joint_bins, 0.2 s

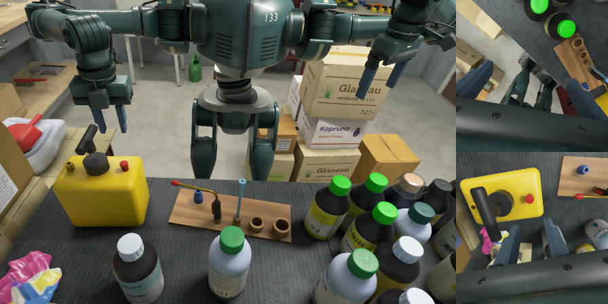R joints 100 69 -87 113 -82 100 38, 400 -319 345, 0 -1 -100, -11 99 -1, 36. L joints 121 73 -90 122 -66 110 -95, 327 307 438, 1 0 -100, 52 -85 0, 110. Torso joints 444. Base. Camera 908 -79 731, -75 5 -66, 1 100 6

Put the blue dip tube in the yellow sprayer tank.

121 105 128 133 125 120 147 83 128 128 128 128 128 128 128 255 128 128 128 128
